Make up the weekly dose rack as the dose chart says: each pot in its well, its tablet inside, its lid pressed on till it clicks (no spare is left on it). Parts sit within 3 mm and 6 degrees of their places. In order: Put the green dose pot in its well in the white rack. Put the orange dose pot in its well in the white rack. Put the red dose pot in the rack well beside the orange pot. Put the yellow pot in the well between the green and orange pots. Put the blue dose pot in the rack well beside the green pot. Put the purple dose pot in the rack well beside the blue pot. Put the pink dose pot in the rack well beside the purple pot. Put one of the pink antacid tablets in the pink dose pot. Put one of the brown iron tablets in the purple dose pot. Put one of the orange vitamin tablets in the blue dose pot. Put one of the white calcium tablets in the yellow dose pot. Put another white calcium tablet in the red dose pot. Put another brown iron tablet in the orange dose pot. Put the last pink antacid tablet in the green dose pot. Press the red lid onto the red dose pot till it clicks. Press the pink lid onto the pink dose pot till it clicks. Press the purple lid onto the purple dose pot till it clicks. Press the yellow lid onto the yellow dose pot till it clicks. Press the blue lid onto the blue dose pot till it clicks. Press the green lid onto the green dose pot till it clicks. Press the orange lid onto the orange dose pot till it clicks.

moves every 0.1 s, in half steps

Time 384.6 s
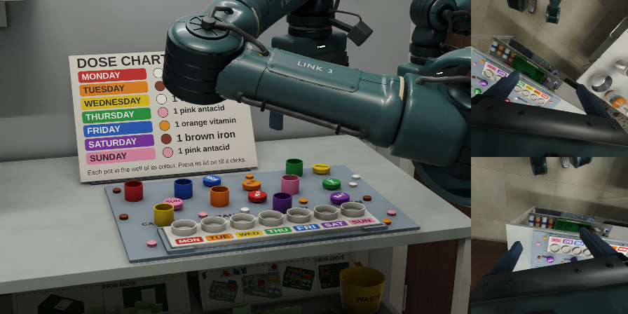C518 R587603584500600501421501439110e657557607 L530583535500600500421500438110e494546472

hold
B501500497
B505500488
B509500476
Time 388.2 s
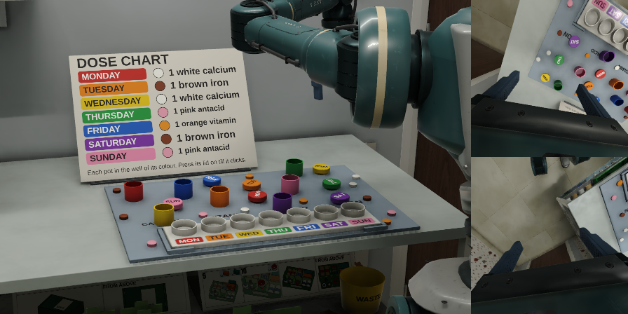C518 R650603619501600500400501509110e717557589 L560605666509600499414507449110e512559606

L423572562501464509500
L427568549501468509500
L433558536501474509500
L446546523500482507500
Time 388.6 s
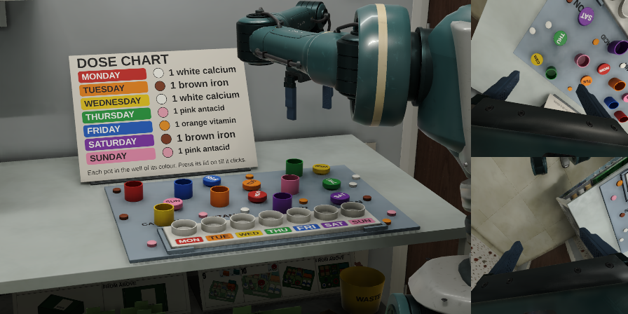C518 R650603619501600500400501509110e717557589 L543621677502600499429501429110e515565608

L460532515501488506500
L479518508502492503500
L492506502
hold
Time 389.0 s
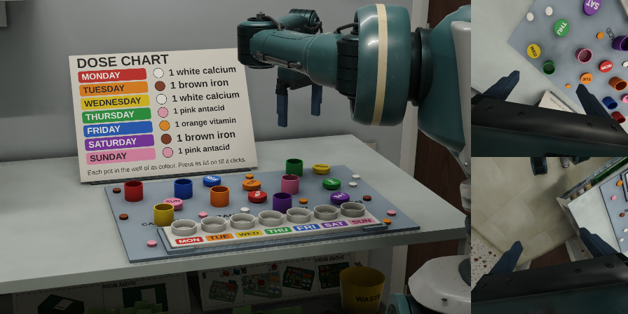C518 R650603619501600500400501509110e717557589 L539624679500600500433500426110e515566608

hold
L498504501500500500460
L496526505500500500460
L494552506500500500460
L494568506
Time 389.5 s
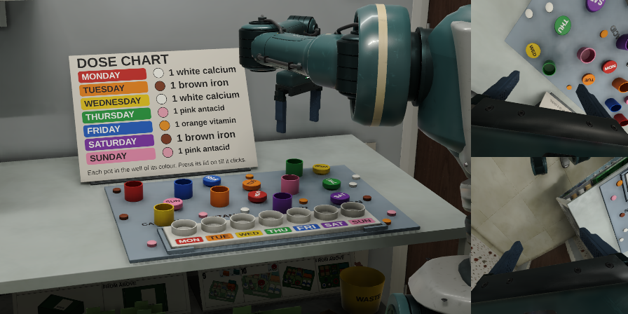C518 R650603619501600500400501509110e717556589 L539628679500600500433500426110e516569608

L494568506
L496566505501500502460
L497564502501500502460
L500558500500500500468
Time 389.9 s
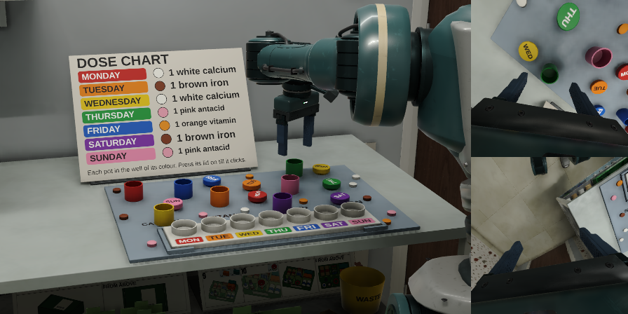C518 R650603619501600500400501509110e717556589 L537644680500600500433500426077e520575609

L500546500
L501530502
L500518500500500500476
L500510500
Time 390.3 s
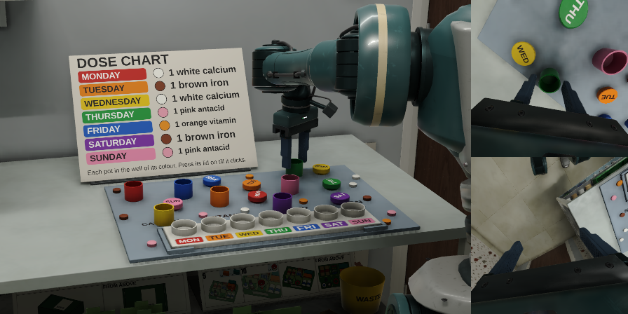C518 R650603619501600500400501509110e717556589 L537652680500600500433500426045e522579609

L500506500
hold
hold
L495484480
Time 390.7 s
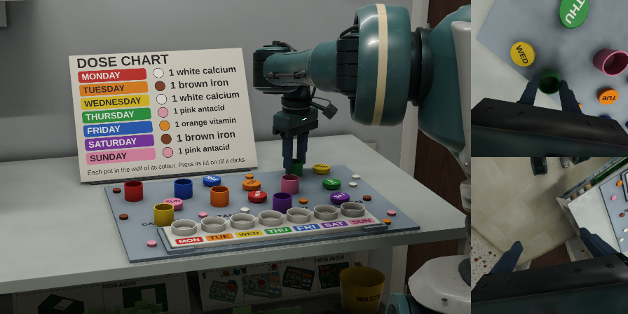C518 R650603619501600500400501509110e717556589 L537652680500600500433500426038e522579609

L489464455
L482448436
L481444423
L480452412
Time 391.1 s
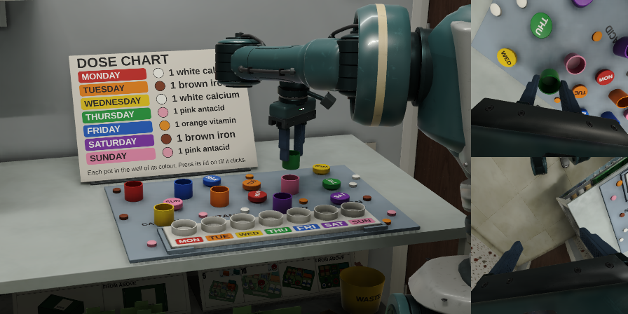C518 R650603619501600500400501509110e717557589 L534642666500600501433500426038e505574600

L480466405
L477480400
L477492400
L476500398
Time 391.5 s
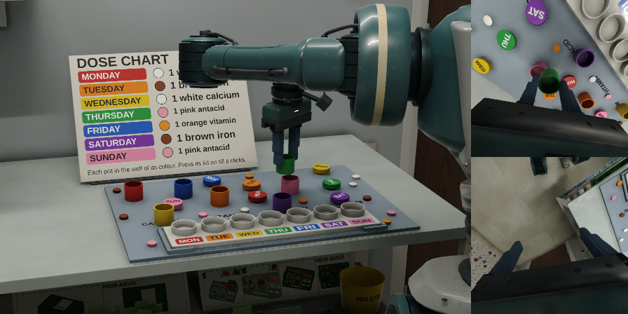C518 R650603619501600500400501509110e717557589 L529638644500600501433500426038e490570585

L478504397
L478504397
L476506398
L476508398
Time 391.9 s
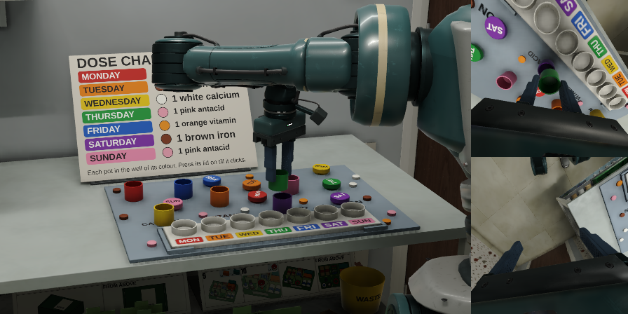C518 R650603619501600500400501509110e717557589 L525639623500600500433500426038e480568567

L478510401
L482514415
L486518434
L492512463
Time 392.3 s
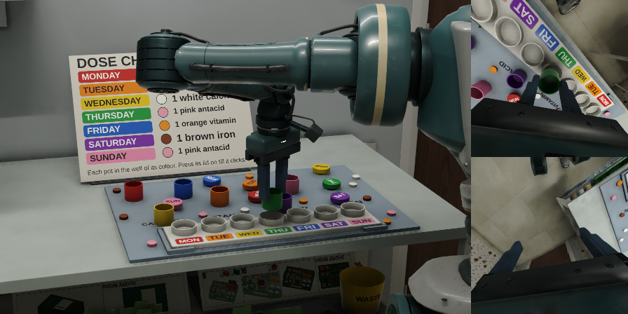C518 R650603619501600500400501509110e717557589 L521642606500600500433500426038e476564552

hold
hold
hold
L498516501
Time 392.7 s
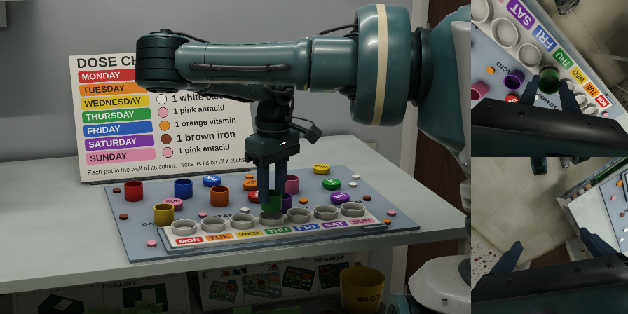C518 R650603619501600500400501509110e717557589 L521643606500600500433500426038e476564551

L498532501498500501500
L500536500
L500526500500500500510
L500514500
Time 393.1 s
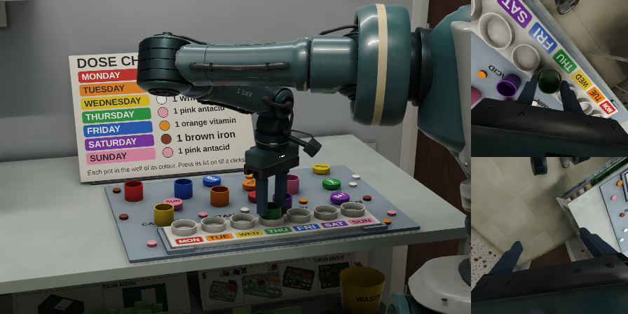C518 R650603619501600500400501509110e717556589 L521649605500600499433499426047e476565553

hold
L500500500
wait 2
L499472503
L492446510500500500505
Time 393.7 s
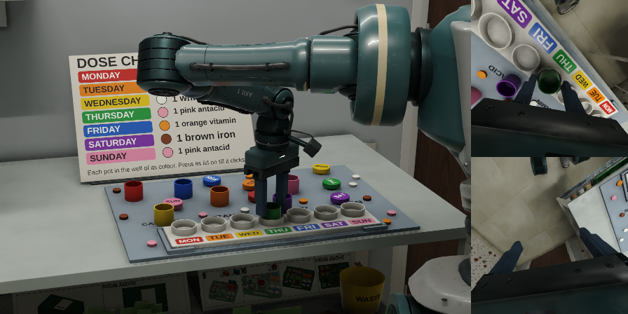C518 R650603619501600500400501509110e717557589 L521647606500600499433499426048e476565553

L472448531
L451466555
L440490571
L435508579
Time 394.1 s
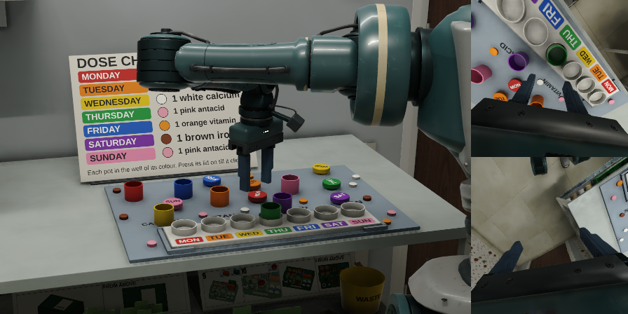C518 R650603619501600500400501509110e717557589 L512640616500600499433499426053e476564554

L434518577
L437522573503500501500
L445524564
L458524551
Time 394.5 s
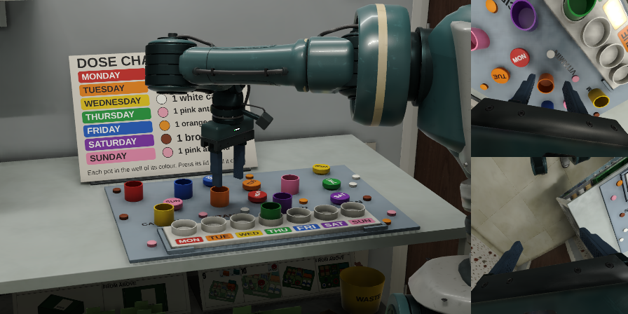C518 R650603619501600500400501509110e717556589 L498644631500600500433500426053e478568562

L477518528
L492508510
hold
hold
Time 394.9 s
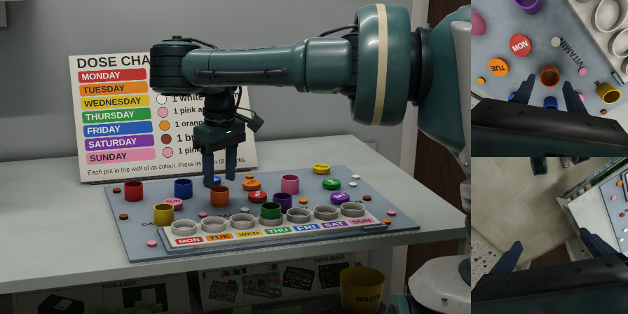C518 R650603619501600500400501509110e717556589 L495646635500600500433500426053e479569565

L500518500
L500534500e502502508
L500532500e503502510
L500518500500500500482e502500508
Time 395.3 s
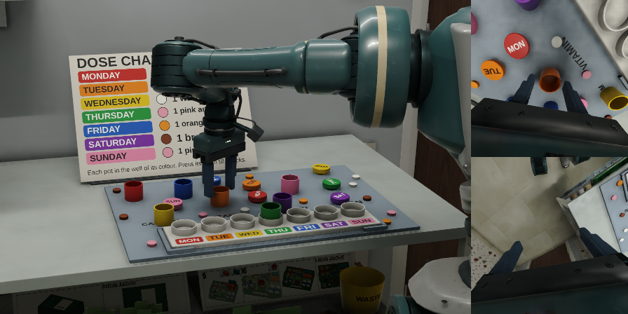C518 R650603619501600500400501509110e717557589 L495652635500600500433500426052e480570567

L501510497e501502502
L500504500
hold
hold
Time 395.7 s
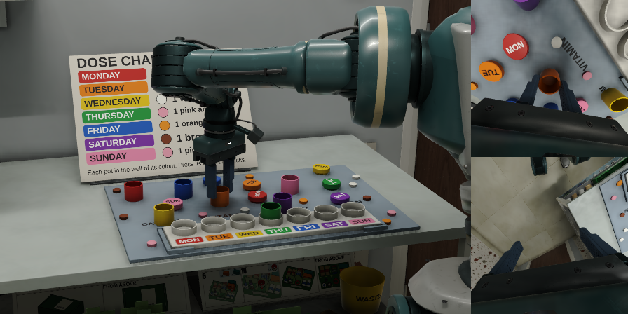C518 R650603619501600500400501509110e717557589 L495652635500600500433500426039e480570567

L499484475500500500496
L496466446
L493458422
L493464404
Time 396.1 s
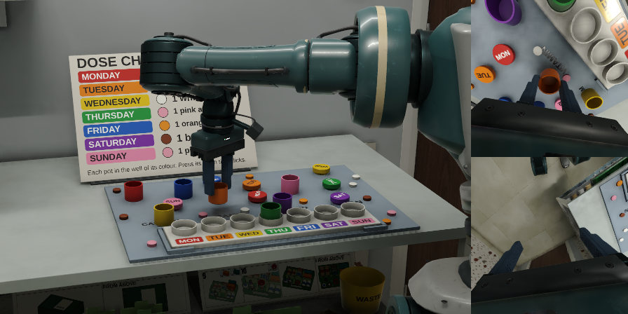C518 R650603619501600500400501509110e717557589 L494647625500600501433500426039e477566557

L494476394
L493486392
L493498404
L494504424
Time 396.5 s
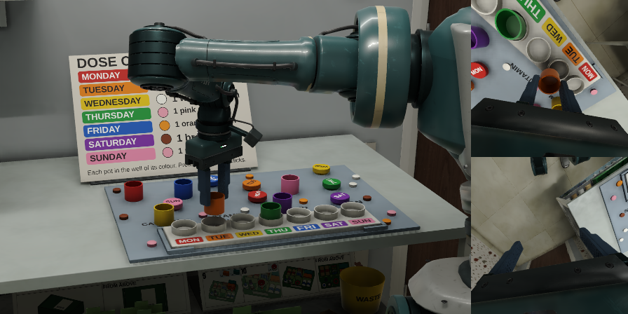C518 R650603619501600500400501509110e717557589 L493643601500600501433500426039e475559536

L499504459
L499502487
hold
hold
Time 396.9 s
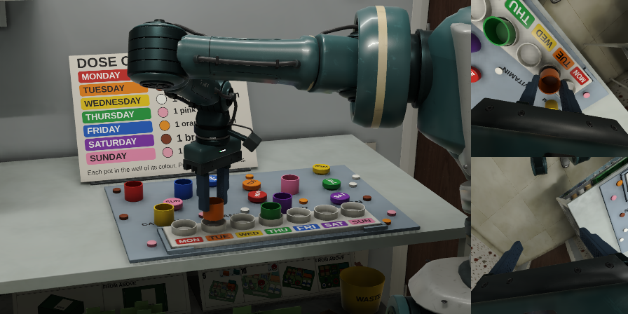C518 R650603619501600500400501509110e717557589 L493644598500600500433500426039e475557532

L500512500
L500524500
L500528500
L500524500500500500510
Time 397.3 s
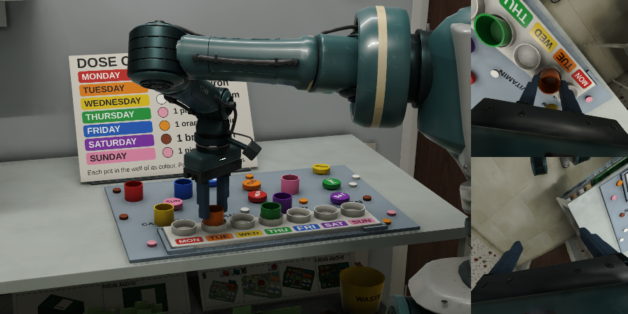C518 R650603619501600500400501509110e717557589 L493648597500600500433500426039e475558534

L500514500
hold
hold
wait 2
L496474505e500504488
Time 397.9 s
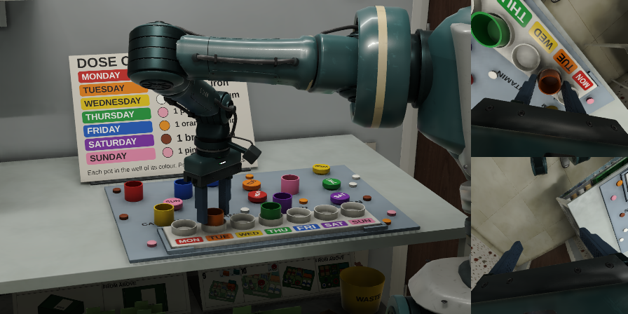C518 R650603619501600500400501509110e717557589 L493649597500600500433500426049e475558535

L488450512501500502505
L467454534
L443472557
L431488572
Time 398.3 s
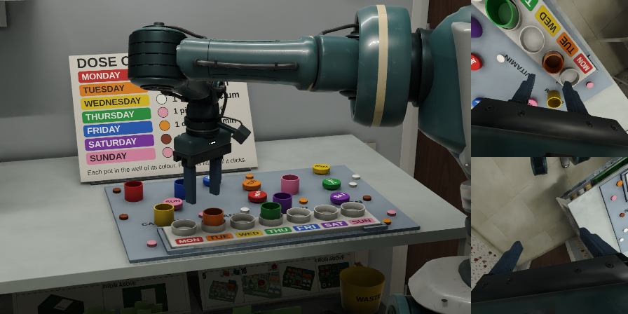C518 R650603619501600500400501509110e717557589 L486641604499600501433500426054e475559535

L429500573501500502500
L431506572
L430508570
L427508572502502503500
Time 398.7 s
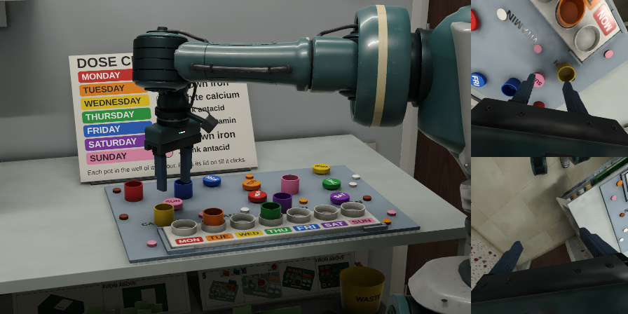C518 R650603619501600500400501509110e717557589 L470641620499600501433500426054e475563549

L428508574
L429508573
L430512570
L438518560502500503500
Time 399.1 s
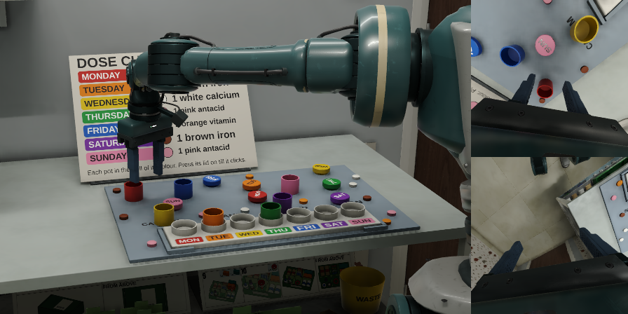C518 R650603619501600501400501509110e717557589 L455643635499600501432500426054e480569566

L453522547
L474514527
hold
hold
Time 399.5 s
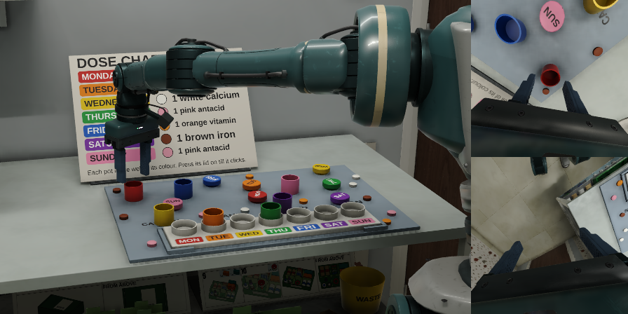C518 R650603619501600500400501509110e717557589 L449646642498600502432500426054e485572577

L497500499
hold
hold
L502518499
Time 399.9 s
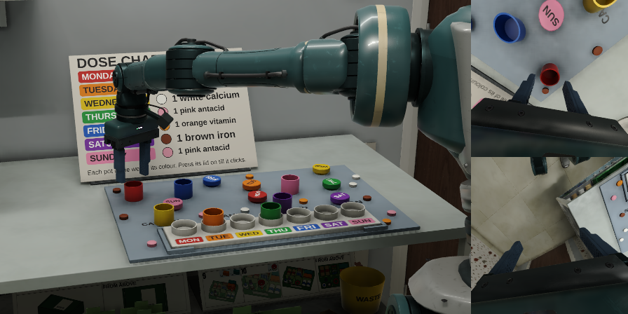C518 R650603619501600500400501509110e717557589 L449646642497600502432500426054e485572577

L502536499
L502534499
L500520500500500500481
L500510500
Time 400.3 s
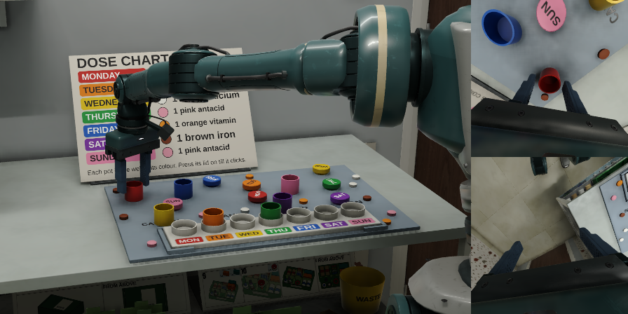C518 R650603619501600500400501509110e717557589 L449652641497600502432499426048e486575578

hold
L500502500
hold
hold
L512484481
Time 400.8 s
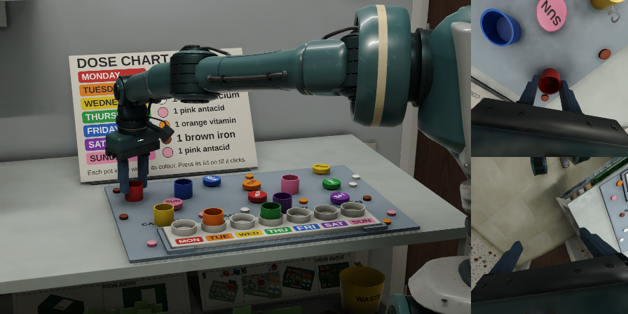C518 R650603619501600500400501509110e717557589 L449652641497600502432499426039e486575578

L525466460
L536454436
L545454424
L550464416
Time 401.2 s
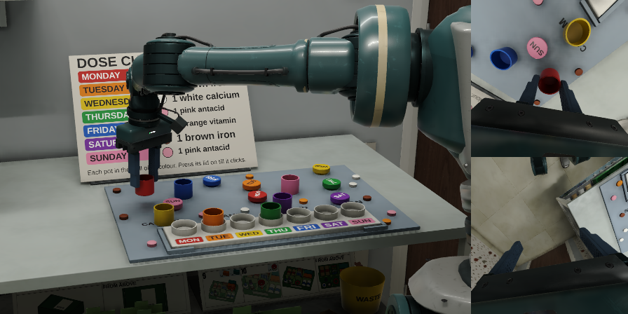C518 R650603619501600500400501509110e717557589 L456644629496600502432499427039e477567559

L555474413
L556484410
L555490409e493478411
L556498410e502480417
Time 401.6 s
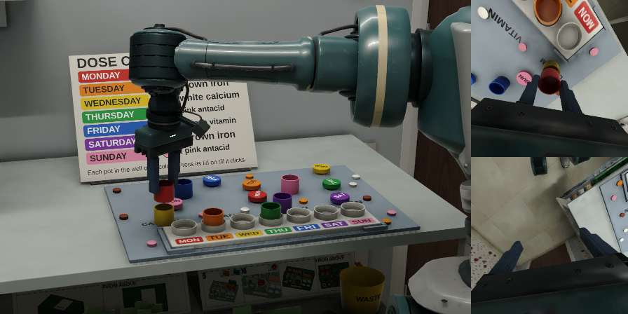C518 R650603619501600500400501509110e717557589 L469640608496600502432499426039e475560539

L555508413e506478424
L547518423
L535522442
L520514467
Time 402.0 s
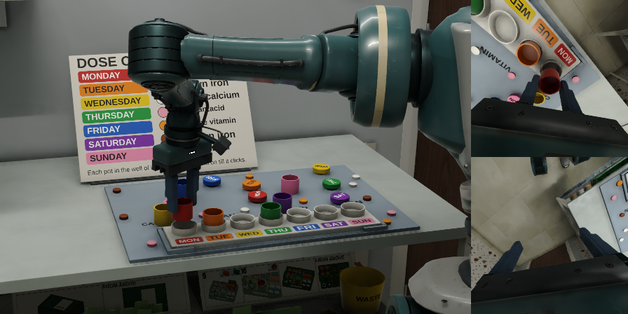C518 R650603619501600500400501509110e717557589 L478644594497600502432499426039e476556526

L507506489
hold
hold
L501512502
